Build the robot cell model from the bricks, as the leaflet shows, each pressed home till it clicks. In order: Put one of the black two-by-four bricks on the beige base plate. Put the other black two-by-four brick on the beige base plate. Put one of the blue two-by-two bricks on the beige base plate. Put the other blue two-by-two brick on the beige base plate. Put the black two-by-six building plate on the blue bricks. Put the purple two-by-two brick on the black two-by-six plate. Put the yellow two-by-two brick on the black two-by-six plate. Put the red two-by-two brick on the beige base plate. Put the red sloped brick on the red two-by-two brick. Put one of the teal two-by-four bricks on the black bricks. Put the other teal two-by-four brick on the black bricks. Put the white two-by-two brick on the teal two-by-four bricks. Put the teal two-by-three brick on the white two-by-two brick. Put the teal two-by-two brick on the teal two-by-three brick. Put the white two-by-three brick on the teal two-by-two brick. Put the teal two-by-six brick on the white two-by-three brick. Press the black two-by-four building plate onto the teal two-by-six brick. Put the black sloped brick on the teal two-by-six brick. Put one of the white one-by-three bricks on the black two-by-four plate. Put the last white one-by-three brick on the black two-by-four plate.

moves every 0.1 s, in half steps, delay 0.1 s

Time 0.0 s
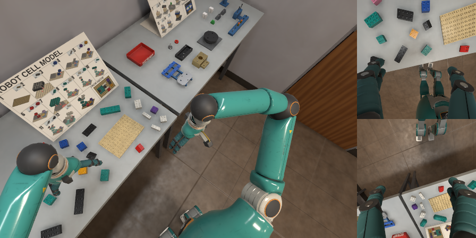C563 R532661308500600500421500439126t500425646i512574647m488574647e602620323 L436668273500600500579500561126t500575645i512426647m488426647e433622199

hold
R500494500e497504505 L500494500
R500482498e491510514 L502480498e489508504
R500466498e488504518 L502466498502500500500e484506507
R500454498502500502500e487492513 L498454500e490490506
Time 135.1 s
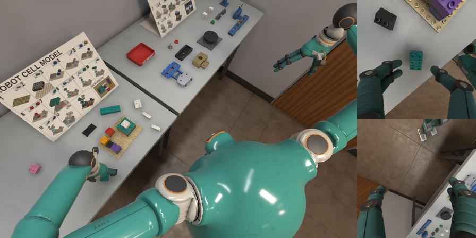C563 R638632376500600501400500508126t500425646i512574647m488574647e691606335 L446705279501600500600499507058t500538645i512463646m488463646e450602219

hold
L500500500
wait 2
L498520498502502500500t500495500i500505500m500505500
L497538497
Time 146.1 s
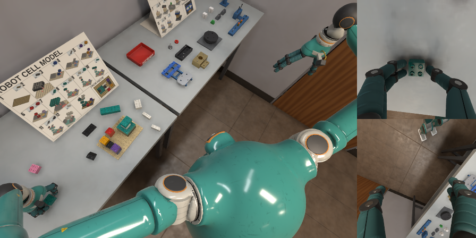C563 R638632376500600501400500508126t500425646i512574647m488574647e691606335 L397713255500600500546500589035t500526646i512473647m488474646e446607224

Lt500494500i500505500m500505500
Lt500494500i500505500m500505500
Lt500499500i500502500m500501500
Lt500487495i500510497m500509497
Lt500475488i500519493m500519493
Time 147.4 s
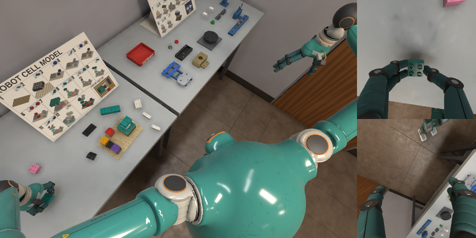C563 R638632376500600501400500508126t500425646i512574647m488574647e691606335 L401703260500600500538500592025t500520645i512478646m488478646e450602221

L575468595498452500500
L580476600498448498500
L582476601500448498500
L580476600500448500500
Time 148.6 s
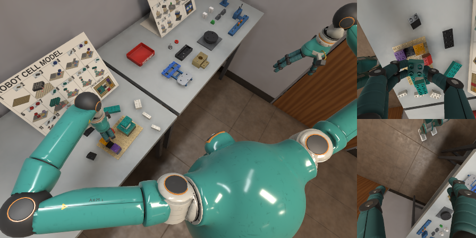C563 R638632376500600501400500508126t500425646i512574647m488574647e691606335 L452685325500600500433500574025t500520645i512478646m488478646e435620256

L566490581500458498500
L543508553500472500500
L521524525500486500500
L506520508502494500500
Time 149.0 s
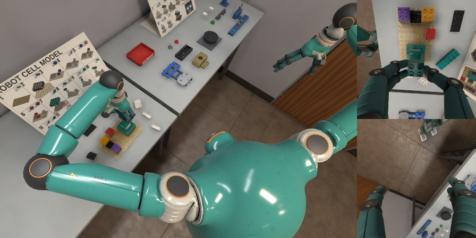C563 R638632376500600500400500508126t500425646i512574647m488574647e691606335 L463685340500600500416500554025t500520645i512478646m488478646e436626272

hold
hold
hold
hold
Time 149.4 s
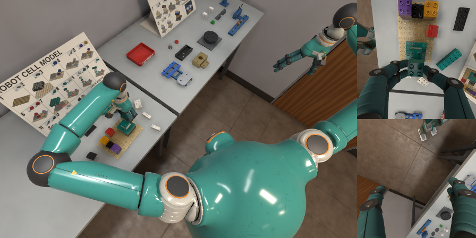C563 R638632376500600501400500508126t500425646i512574647m488574647e691606335 L464686341500600501415500553025t500520645i512478646m488478646e436626272

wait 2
L494510490498500498500
L489520483495500495500
L489522483497500495500
L494520490499500496500
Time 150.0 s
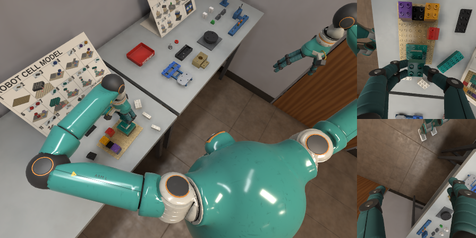C563 R638632376500600501400500508126t500425646i512574647m488574647e691606335 L462689338502600499415503553025t500520645i512478646m488478646e435627269

L499516496
L500508500
L502504500
Lt500470485i500527488m500527489
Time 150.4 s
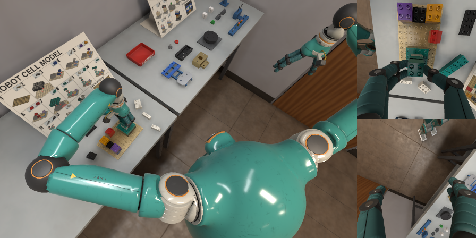C563 R638632376500600501400500508126t500425646i512574647m488574647e691606335 L462692337504600498415504553025t500520645i512478646m488478646e435628269

L502502500
hold
L500500502
L497500503
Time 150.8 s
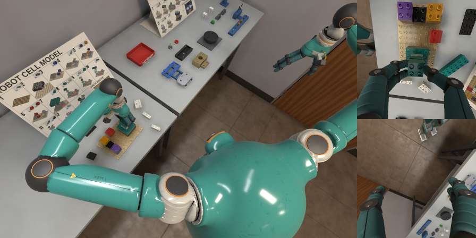C563 R638632376500600501400500508126t500425646i512574647m488574647e691606335 L462692337504600498415504553025t500520645i512478646m488478646e435628269

L496502501
L497502497
L501502496
L505502497
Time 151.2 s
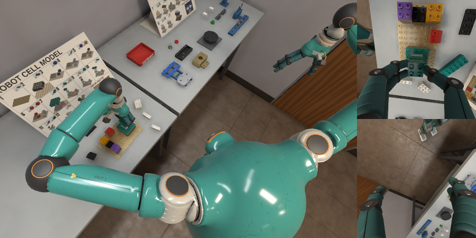C563 R638632376500600501400500508126t500425646i512574647m488574647e691606335 L462692337504600499415504552025t500520645i512478646m488478646e435628269

L502504498
L500508500
L500512500
L500514500
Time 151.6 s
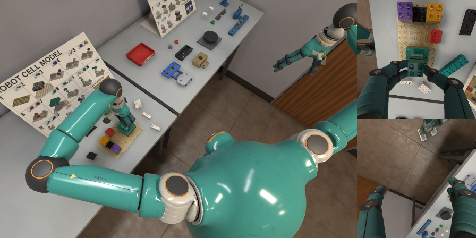C563 R638632376500600501400500508126t500425646i512574647m488574647e691606335 L462692337504600499415504553025t500520645i512478646m488478646e435628269

L500518498
L500520498
hold
Lt500469483i500526490m500526490
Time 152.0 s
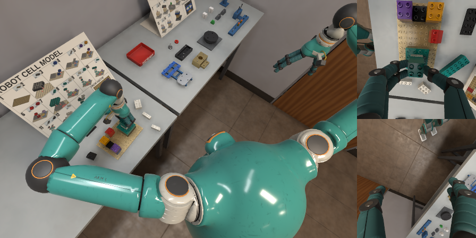C563 R638632376500600501400500508126t500425646i512574647m488574647e691606335 L462693337503600499415503553025t500520645i512478646m488478646e435628268

hold
hold
L500506498t500483494i500514496m500514496
L500498500500500500500t500500501i500501500m500501500
L500498500t500501500i500499500m500499500
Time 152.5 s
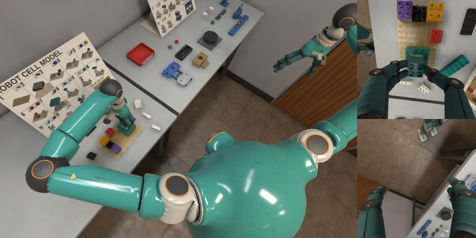C563 R638633376500600500400500508126t500425646i512574647m488574647e691606335 L462693337504600499415504553026t500521645i512477646m488477646e435628268

L500496500t500502500i500498500m500498500
L500480500t500503500i500497500m500497500
L501462504500498500500t500509500i500492500m500492500
L508466527500482500500t500516500i500487500m500487500
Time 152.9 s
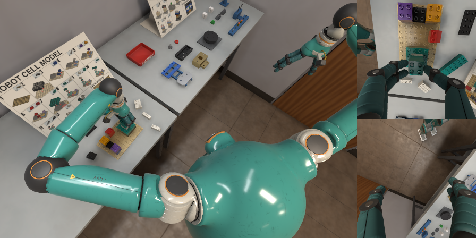C563 R638632376500600501400500508126t500425646i512574647m488574647e691606335 L462689338504600499415503552035t500525645i512473647m488473647e435627268

L519486553500464502500i500489500m500489500
L526518574497452503500
L530542585498446502500
L529554587500444502500e532532585
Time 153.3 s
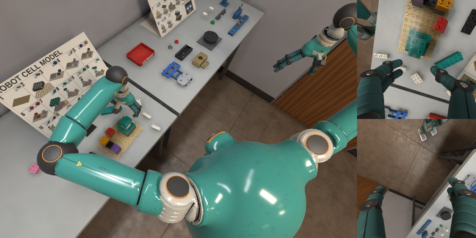C563 R638632376500600501400500508126t500425646i512574647m488574647e691606335 L467691353503600499402503521059t500538645i512463647m488463647e439632284

L528554584501444504500
L527548578501448504500
L526544567502454502500
L517534549502466502500
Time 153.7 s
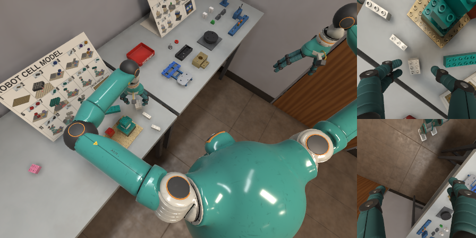C563 R638632376500600501400500508126t500425646i512574647m488574647e691606335 L473702370501600499402501481059t500539645i512462647m488462647e447638301

L509520531502480502500
L505508513502490500500
hold
L500502500
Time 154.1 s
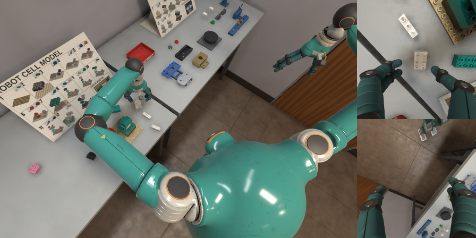C563 R638632376500600501400500508126t500425646i512574647m488574647e691606335 L474705374500600500404500471059t500539645i512462647m488462647e450640304

hold
hold
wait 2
L492510498t500495501i500505500m500505500
L484520496
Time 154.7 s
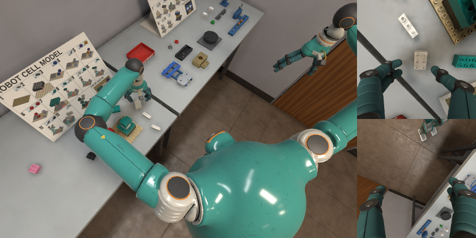C563 R638632376500600501400500508126t500425646i512574647m488574647e691606335 L474706374500600500404500472058t500538645i512463647m488463647e450641304

L488530497t500495500i500505500m500505500
L494536499t500495500i500505500m500505500
L498532500t500495500i500505500m500505500
L500522502t500495500i500505500m500505500
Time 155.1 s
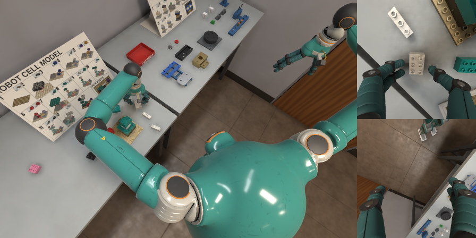C563 R638632376500600501400500508126t500425646i512574647m488574647e691606335 L472712373500600500404500472045t500532646i512469647m488469647e450644303

Lt500495500i500505500m500505500
L500504500t500495500i500505500m500505500
Lt500495500i500505500m500505500
Lt500495500i500505500m500505500
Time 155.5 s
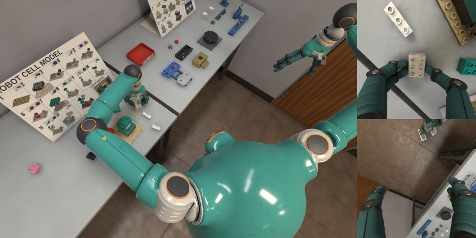C563 R638632376500600501400500508126t500425646i512574647m488574647e691606335 L472714373500600500404500472034t500526646i512475647m488475647e450645303

Lt500495500i500505500m500505500
Lt500495500i500505500m500505500
Lt500494498i500504499m500504499
Lt500482492i500514495m500514495
Lt500470485i500523490m500523490
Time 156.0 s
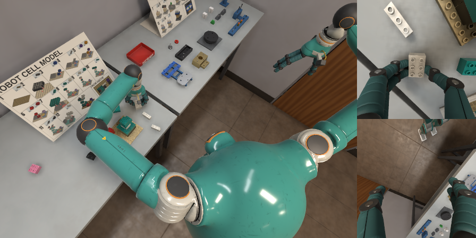C563 R638632376500600501400500508126t500425646i512574647m488574647e691606335 L472714373500600500404500472028t500523646i512478647m488478647e450645303

Lt500468483i500526489m500526489
L500496500i500526489m500526489
L500480500
L499456496500502500500
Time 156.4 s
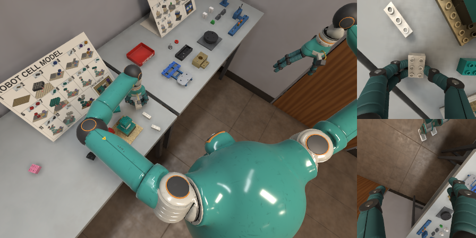C563 R638632376500600501400500508126t500425646i512574647m488574647e691606335 L472713373500600500404500472025t500521645i512479646m488479646e450644303

L496430483500512500500
L492414465500524500500
L486408444500540500500
L484412427500552500500
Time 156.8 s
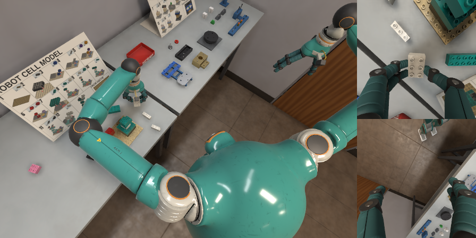C563 R638632376500600501400500508126t500425646i512574647m488574647e691606335 L470697368500600500401500485025t500521645i512479646m488479646e444634296

L481412422498556500500
L479414419498558502500
L479416419498560502500
L482434424498556500500
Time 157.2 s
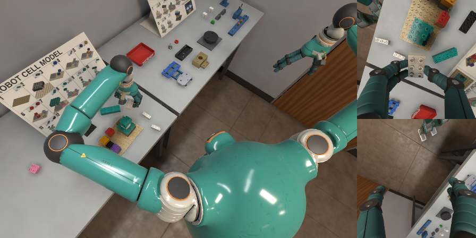C563 R638632376500600500400500508126t500425646i512574647m488574647e691606335 L466678350499600501404499528025t500521644i512479646m488479646e438624280

L488490444498540500500
L491546467498524500500
L495558487498512500500
L498542498
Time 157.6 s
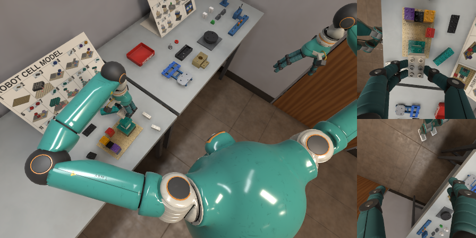C563 R638632376500600500400500508126t500425646i512574647m488574647e691606335 L464678340499600500415499552025t500521644i512479646m488479646e436624271

L500522500
hold
hold
hold
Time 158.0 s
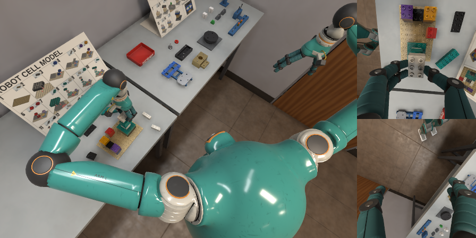C563 R638632376500600501400500508126t500425646i512574647m488574647e691606335 L464682340499600500415499553025t500521644i512479646m488479646e436625271

hold
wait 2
L494508492499500496500
L489518485495500493500
L489522485
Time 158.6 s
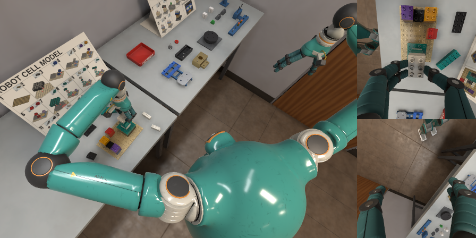C563 R638632376500600501400500508126t500425646i512574647m488574647e691606335 L463684338502600498415502553025t500521644i512479646m488479646e435626270

L494520490498500498500
L499514496
L500510500
hold
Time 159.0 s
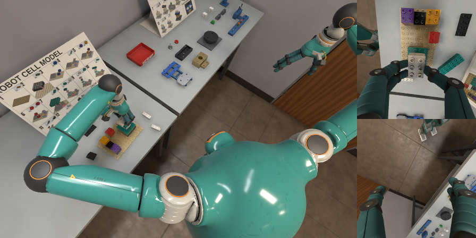C563 R638632376500600501400500508126t500425646i512574647m488574647e691606335 L462687337503600498415504553025t500521644i512479646m488479646e435626268

L500502500
hold
L502502500
L500502502
L497504503
L496504499
hold
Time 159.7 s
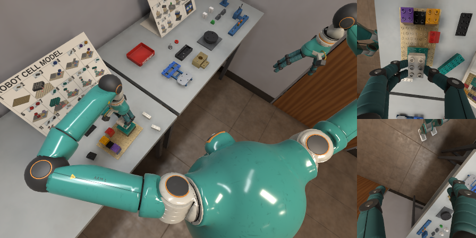C563 R638632376500600501400500508126t500425646i512574647m488574647e691606335 L462687337503600498415504553025t500520644i512478646m488478646e435627269

L501504496
L503502497t500470485i500527488
L502506498
L500508500
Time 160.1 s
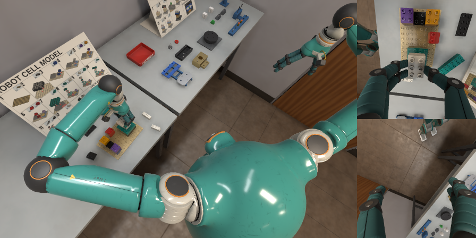C563 R638632376500600500400500508126t500425646i512574647m488574647e691606335 L462688337503600498415503553025t500521644i512479646m488479646e435627268

L500512500
L500516500
L500518498e500498500
L500518498
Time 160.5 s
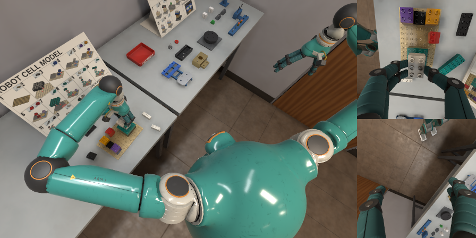C563 R638632376500600501400500508126t500425646i512574647m488574647e691606335 L462689337503600498415503553025t500520644i512479646m488479646e435626268

hold
Lt500469484i500526490
hold
hold
L500506500t500483494i500514496m500514496
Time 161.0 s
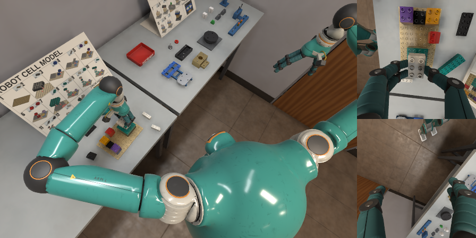C563 R638633376500600500400500508126t500425646i512574647m488574647e691606335 L462689337503600499415503553025t500520644i512479646m488479646e435626268

L500498500500500500500t500501500i500501500m500501500
L502496500t500502500i500499500m500499500
L502494500t500502500i500498500m500498500
L500478500t500502500i500497500m500497500
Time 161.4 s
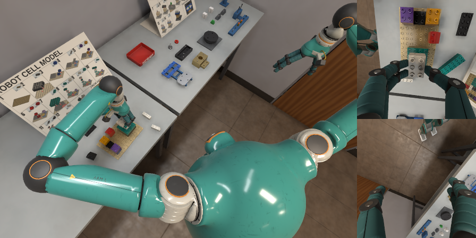C563 R638632376500600501400500508126t500425646i512574647m488574647e691606335 L462688337503600498415503553030t500524645i512477647m488477647e435626268

L497460503500502500500t500507500i500492500m500492500
L483448523500516500500t500515500i500487500m500487500
L468450542502534500500i500488500m500488500
L458468558502546500500
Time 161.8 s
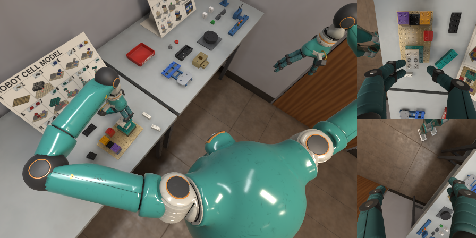C563 R638632376500600501400500508126t500425646i512574647m488574647e691606335 L459678341502600499423502563052t500535645i512466647m488466647e436624271

L451490569502554502500t500503501
L447510572502558502500
L448526568502556502500
L456560558503546503500
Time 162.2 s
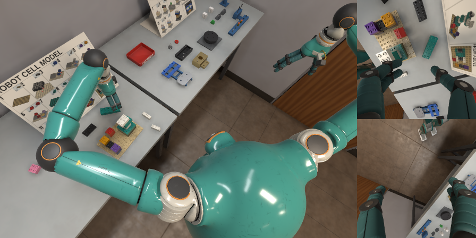C563 R638632376500600501400500508126t500425646i512574647m488574647e691606335 L447679356502600499455502589059t500539646i512463647m488463647e439628284

L469594544503536503500
L483604523502520502500
L494596509
L500572502
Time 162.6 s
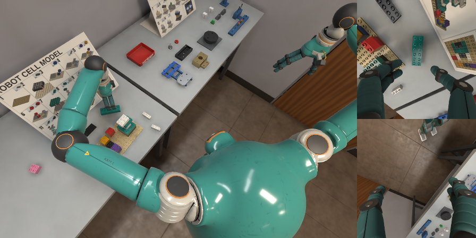C563 R638632376500600501400500508126t500425646i512574647m488574647e691606335 L443699362501600499471501596059t500539646i512463647m488463647e441637289

L500546498
L500524498
hold
hold
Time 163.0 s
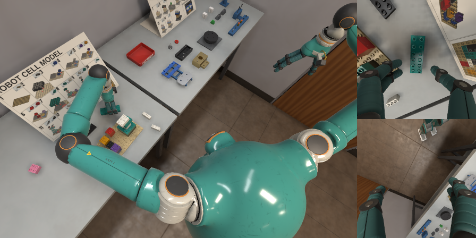C563 R638632376500600501400500508126t500425646i512574647m488574647e691606335 L443705362500600500470500595059t500539646i512463647m488463647e441640289

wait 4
L492508498t500495500i500505500m500505500
L484518496500502500500
L489530495t500495500i500505500m500505500
L497536497t500494500i500505500m500505500
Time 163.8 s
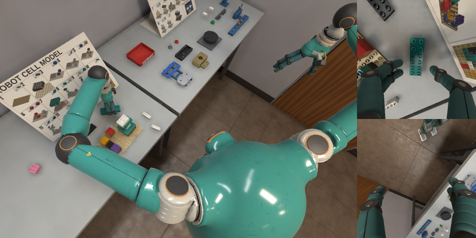C563 R638632376500600501400500508126t500425646i512574647m488574647e691606335 L441708362500600500471500596051t500535646i512466647m488466647e441641288

L498530500t500494500i500505500m500505500
L498522500t500494500i500505500m500505500
L500512500t500494500i500505500m500505500
Lt500494500i500505500m500505500
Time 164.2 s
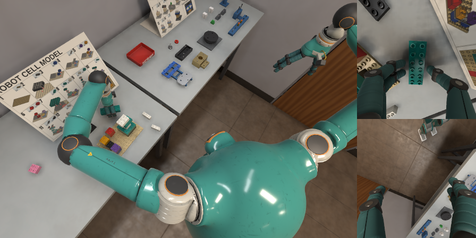C563 R638632376500600501400500508126t500425646i512574647m488574647e691606335 L440714361500600500471500596040t500528646i512471647m488471647e441644288

Lt500494500i500505500m500505500
Lt500494500i500505500m500505500
Lt500494500i500505500m500505500
Lt500498499i500501500m500501500
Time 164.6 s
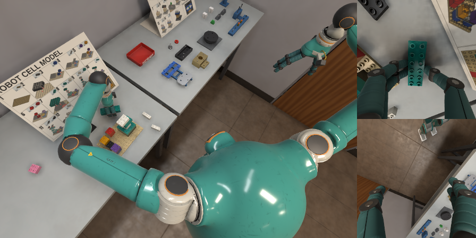C563 R638632376500600501400500508126t500425646i512574647m488574647e691606335 L440714361500600500471500596029t500522646i512476647m488476647e441644288

Lt500486495i500510497m500510497
Lt500474488i500519493m500520493
Lt500467482i500527489m500527489
hold
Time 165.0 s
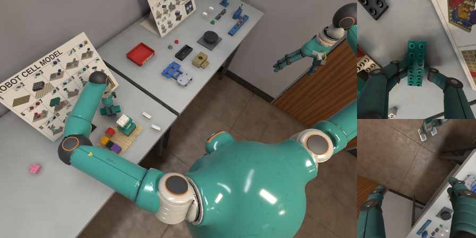C563 R638632376500600501400500508126t500425646i512574647m488574647e691606335 L440714361500600500471500596025t500519645i512477647m488477647e441644288

L500496500t500468483i500527489m500528489
L500478500
L502454498500498500500i500528489
L511426488500488500500
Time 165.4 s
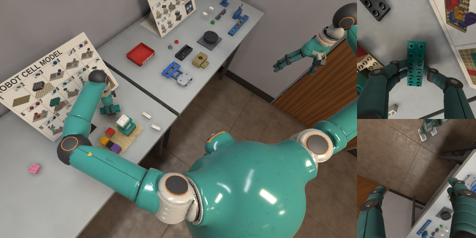C563 R638632376500600501400500508126t500425646i512574647m488574647e691606335 L441709361500600500470500596025t500519645i512477647m488477647e440641288

L522406474500478500500e488446473
L538398459500466500500
L548398450498456500500
L551400446498452500500
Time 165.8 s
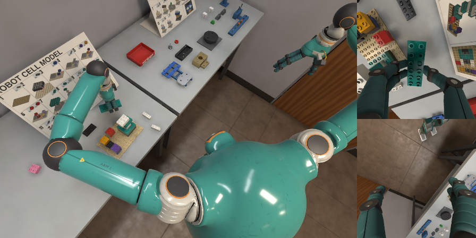C563 R638632376500600500400500508126t500425646i512574647m488574647e691606335 L448687353500600500448499585025t500519645i512477647m488477647e438630280

L551398446498452500500
L552402444498452500500
L552416444498452500500
L540484460498464498500
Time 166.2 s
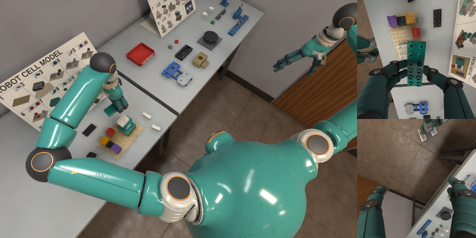C563 R638632376500600500400500508126t500425646i512574647m488574647e691606335 L460666342499600500421499561025t500519645i512477647m488477647e437620272

L523552479498478498500
L508568492
L500546500
L502522500
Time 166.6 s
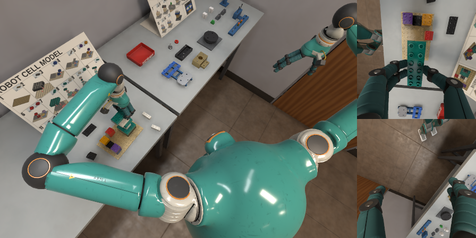C563 R637632376500600500400500508126t500425646i512574647m488574647e691606335 L463677339500600500415500553025t500519645i512477647m488477647e436623270

L502506498500500500500
hold
hold
Lt500470484i500528488m500528488
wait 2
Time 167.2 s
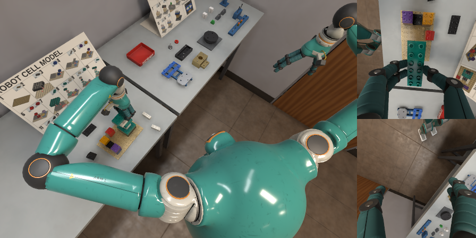C563 R638632376500600501400500508126t500425646i512574647m488574647e691606335 L463677339500600500415500553025t500519645i512477646m488477647e436623270

L494510492499500496500
L487520485497500493500
L487522485497500493500
L494518492
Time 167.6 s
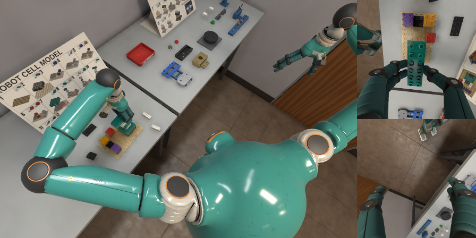C563 R638632376500600501400500508126t500425646i512574647m488574647e691606335 L461681336503600498415504553025t500519645i512477646m488477647e435624267

L498514498
L500508500
L500506500
hold
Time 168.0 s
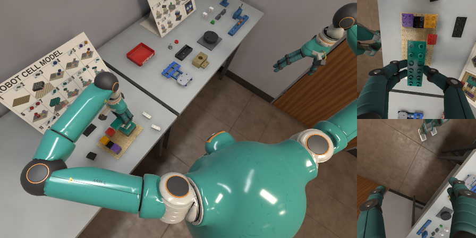C563 R638632376500600501400500508126t500425646i512574647m488574647e691606335 L461683336504600498415504553025t500519645i512477646m488477646e435624266

L502504500
hold
L500504502
L498504502
hold
L497504497
L499504496
L503504497
